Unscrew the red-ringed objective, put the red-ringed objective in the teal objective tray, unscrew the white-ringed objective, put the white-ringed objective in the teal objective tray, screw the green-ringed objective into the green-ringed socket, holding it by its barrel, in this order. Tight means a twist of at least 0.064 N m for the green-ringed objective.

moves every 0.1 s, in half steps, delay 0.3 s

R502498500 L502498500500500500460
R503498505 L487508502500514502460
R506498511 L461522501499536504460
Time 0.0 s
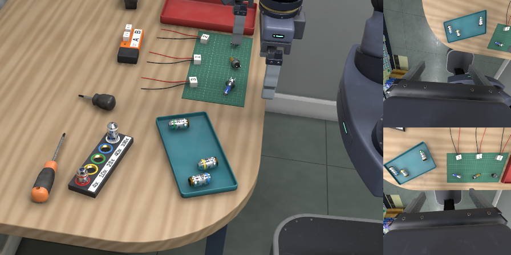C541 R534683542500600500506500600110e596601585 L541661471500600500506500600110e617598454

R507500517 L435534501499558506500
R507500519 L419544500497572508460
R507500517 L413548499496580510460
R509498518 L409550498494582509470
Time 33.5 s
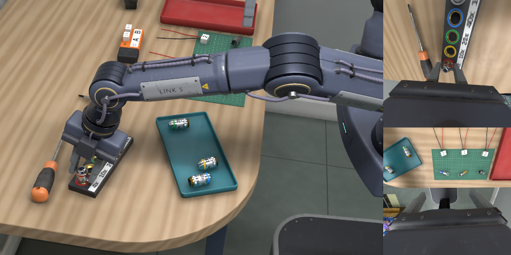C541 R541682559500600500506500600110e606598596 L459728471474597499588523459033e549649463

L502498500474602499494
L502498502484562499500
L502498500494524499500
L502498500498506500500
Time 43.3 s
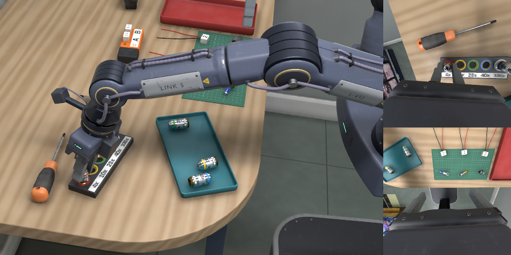C541 R541682559500600500506500600110e606598596 L459728471474596498527509596023e549647468

L505486507
L503486509
hold
L501490506
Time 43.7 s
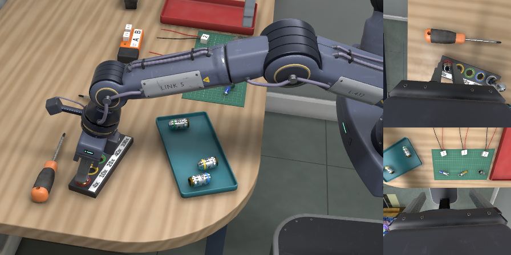C541 R541682559500600500506500600110e606598596 L459728471474597499510504599022e549647469

hold
L503492505
L502500502
L502506500
L502504500
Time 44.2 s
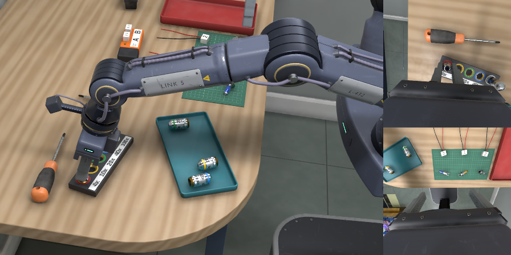C541 R541682559500600500506500600110e606598596 L459727471474597499510504599022e549646469

hold
hold
L502502500508462501500
L502502500518422501500
L502500502524406502500
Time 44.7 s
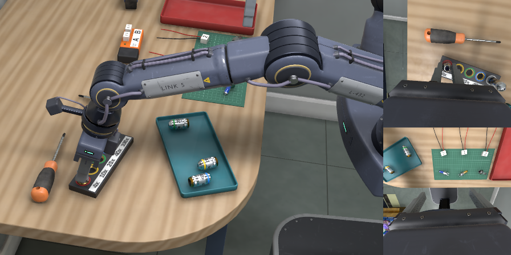C541 R541682559500600500506500600110e606598596 L459728471474597499510504599022e549647469

L502500502526408503500
L502502502526408503500
L501502504524414502500
L501498504518444501500
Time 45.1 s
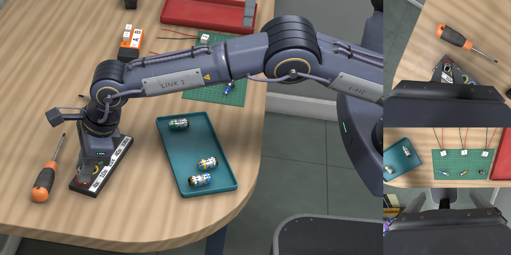C541 R541682559500600500506500600110e605598596 L459728471474597497457491590022e549646472

L499496504
L502492500504496503500
L504488499
L504486499
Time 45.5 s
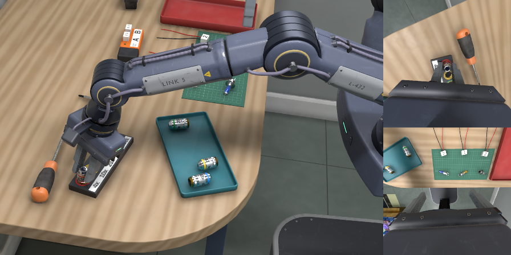C541 R541682559500600500506500600110e605598596 L459728471475597498420481557022e549646474

hold
L504494501
hold
L502496500
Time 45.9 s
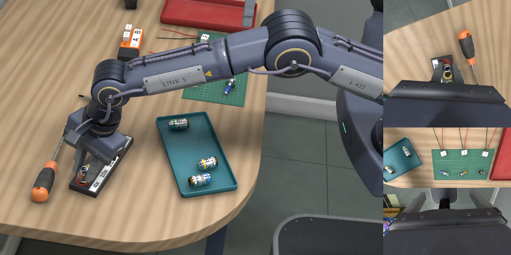C541 R541682559500600500506500600110e606598596 L459726471474597498420479556022e550644473

L502474500
L510454504
L537456519496500497500
L569474534495500493500
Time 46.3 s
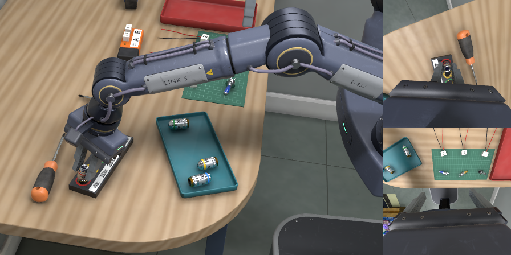C541 R541682559500600500506500600110e606598596 L460726471474597498420480556022e550644473

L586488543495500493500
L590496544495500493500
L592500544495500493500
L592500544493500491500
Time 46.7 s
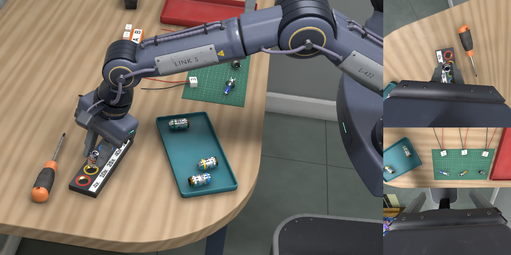C541 R541682559500600500506500600110e606598596 L467719474476597497419482556022e555634475

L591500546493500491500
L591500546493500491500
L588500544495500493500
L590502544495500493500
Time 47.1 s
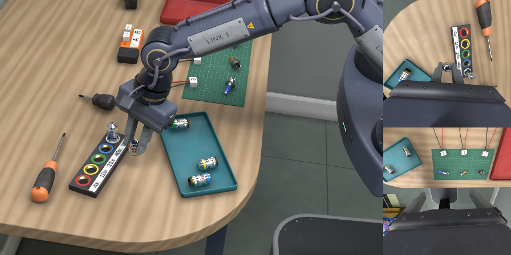C541 R541682559500600500506500600110e605598596 L489719485482598492418489557022e567618482

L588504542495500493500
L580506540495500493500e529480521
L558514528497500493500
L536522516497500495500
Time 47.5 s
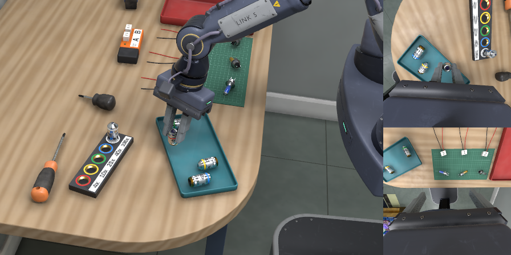C541 R541682559500600500506500600110e605598596 L508719494486598488418496557022e576610489

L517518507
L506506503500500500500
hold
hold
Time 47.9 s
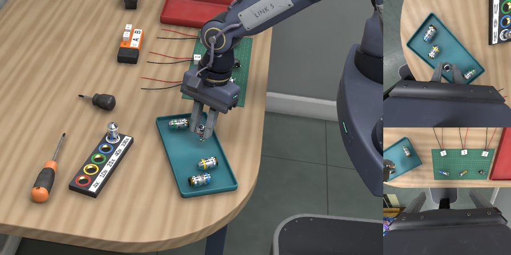C541 R541682559500600500506500600110e605598596 L519723500490598485418500557022e577610492

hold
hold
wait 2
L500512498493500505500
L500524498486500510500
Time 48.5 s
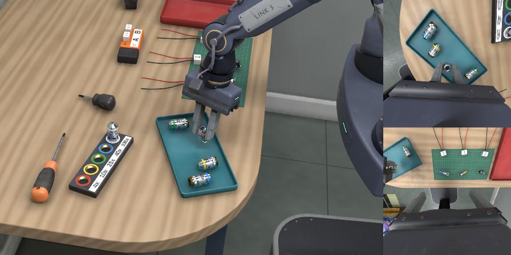C541 R541682559500600500506500600110e605598596 L519723500490598486418500557022e577610492

L502530498484500511500
L502526498484500511500
L502520498
L502512500497500504518
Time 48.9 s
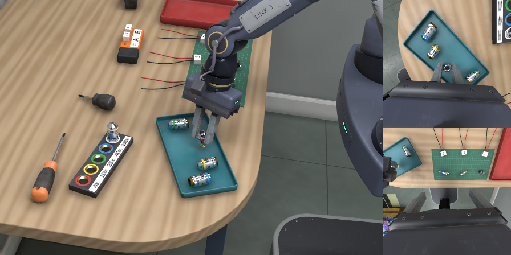C541 R541682559500600500506500600110e605598596 L518728500485596478418500557022e577612499

L502506500
L502504500500500500500
hold
L502500498
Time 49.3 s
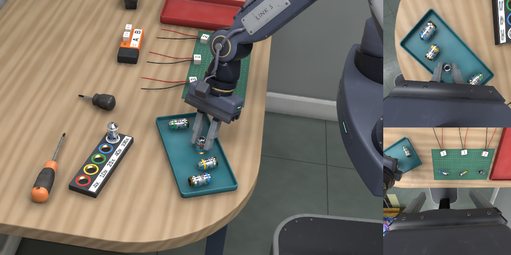C541 R541682559500600500506500600110e605598596 L518731500481595474418499557022e577613505

hold
hold
hold
L502474500500500500504
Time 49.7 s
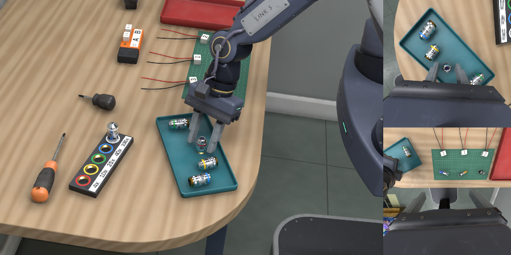C541 R541682559500600500506500600110e605598596 L518731500481595474418500557040e576614505

L500450500500504500500
L490440500497528493500
L477446502494554487500
L467464500491572482500
L463480502489582482500
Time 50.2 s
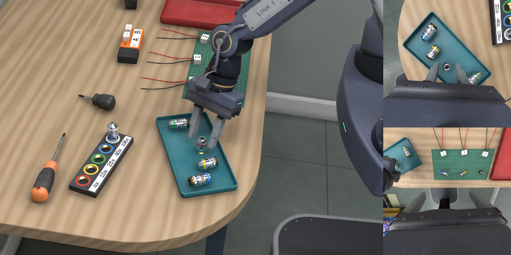C541 R541682559500600500506500600110e605598596 L518726500481595474419500558040e579611503

L463490502491584484500
L463492502491584484500
L463492502489586484500
L463494504488586486500
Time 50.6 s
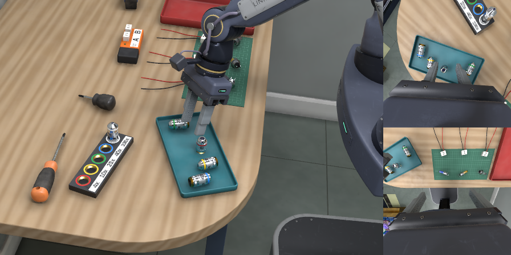C541 R541682559500600500506500600110e605598596 L511718500480596478465514593044e576610490

L461494503490586488500
L461494501488588488500
L463494502488588490500
L463494504489588492500
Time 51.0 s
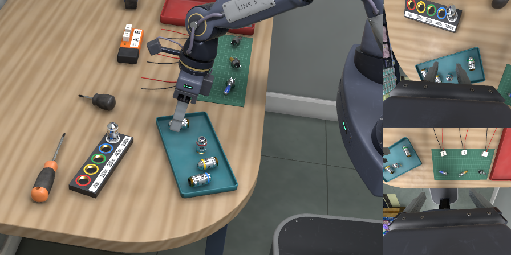C541 R541682559500600500506500600110e605598596 L502717501479596484529522593044e571614482

L463494502487586494500
L463494502487586494500
L463494504487588494500
L463494502487588496500
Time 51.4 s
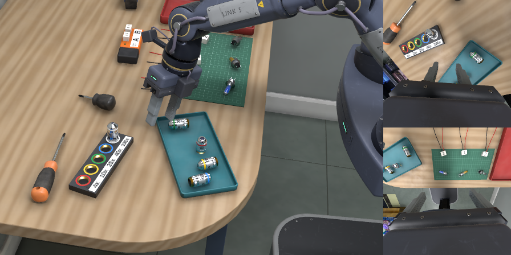C541 R541682559500600500506500600110e606598596 L494716501478597490581524554044e566619475

L463494502486588498500
L463494504486588500500
L463494504486588500500
L463494502486588500500
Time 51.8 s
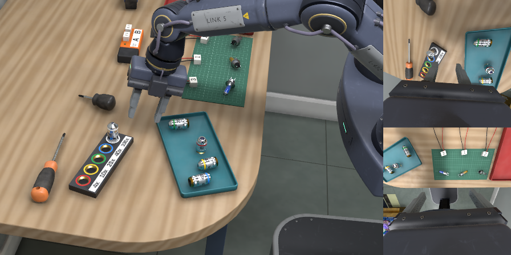C541 R541682559500600500506500600110e606598596 L485715502477597495597523491044e561626470

L463496502486588502500
L465500502485582504500
L473510501487564504500
L484518501491544503500
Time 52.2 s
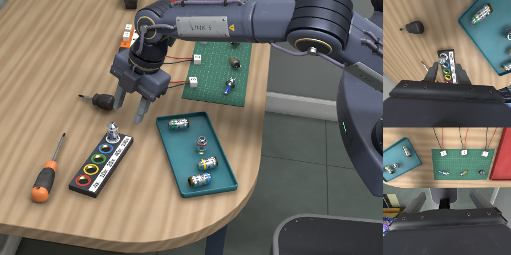C541 R541682559500600500506500600110e606598596 L477714502476597500570518431044e556633467

L492514501498522502500
L498504500500508502500
hold
hold
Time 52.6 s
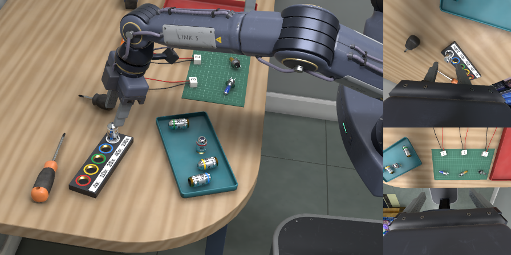C541 R541682559500600500506500600110e606598596 L471716503475597503537512408044e554638466

hold
hold
L502502502498508502494
L502506502496516501500
L502512500494524501500
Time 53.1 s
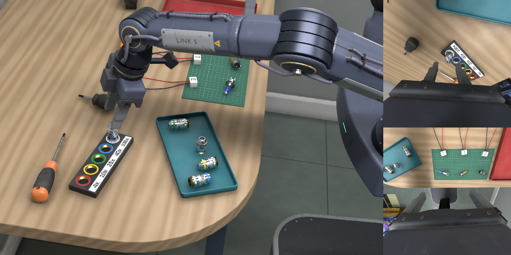C541 R541682559500600500506500600110e606598596 L471717503475597504533512407044e553639466

L502516500492530501500
L502522500492532501500
L502526500492530501500
L502524500494526501500
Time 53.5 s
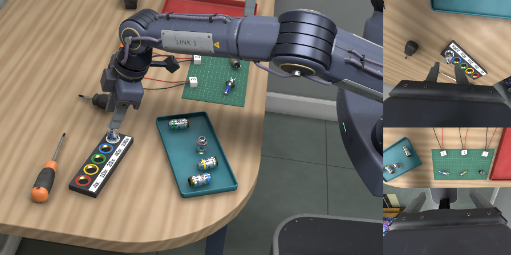C541 R541682559500600500506500600110e606598596 L471719503474597504520509402038e553640466

L502518500496520501500
L502510500496512501500
hold
hold
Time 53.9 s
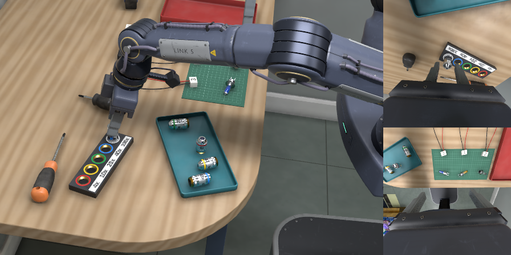C541 R541682559500600500506500600110e606598596 L471724503475597504499504400038e551643465

L502498500500500500494
L502500500
hold
hold
hold
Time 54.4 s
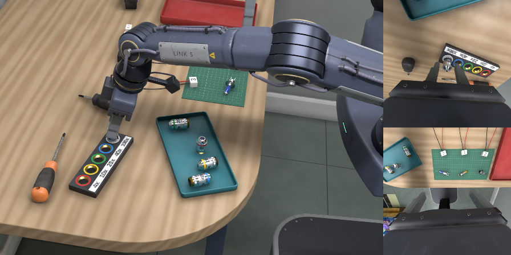C541 R541682559500600500506500600110e606598596 L471726503475597503496502400038e551644465

L502498500500500500494
hold
L502498500500500500494
hold
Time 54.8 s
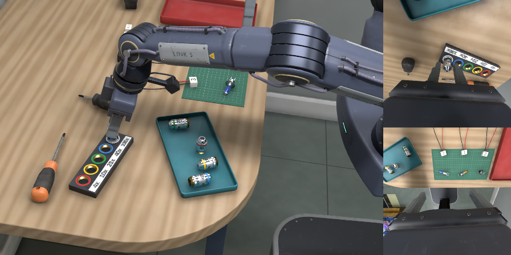C541 R541682559500600500506500600110e606598596 L471726503475597503496502400032e551644465

L502498500502500500494
hold
hold
hold
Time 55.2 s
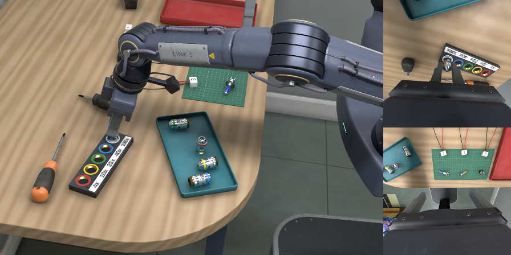C541 R541682559500600500506500600110e606598596 L471726503475597503495502400023e551644465

hold
L502498500512456500500
L502498500523414498500e501496508
L502498500529396497500
L502498500529396497500
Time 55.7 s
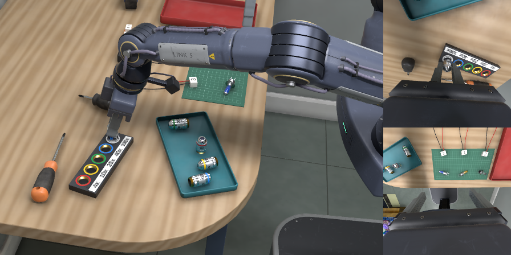C541 R541682559500600500506500600110e606598596 L471726503475597504499503400023e551644465

L504500501529398497504
L502500502531396497500
L502500502531398499500
L502500502529398499500
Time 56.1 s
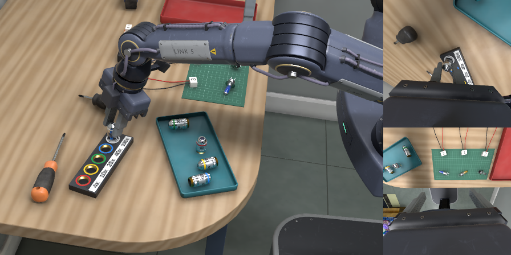C541 R541682559500600500506500600110e606598596 L471725503475597502574521436024e552641469

L502500502529398499500
L502500502527398499500
L502500502527396499500
L500500502527398499500
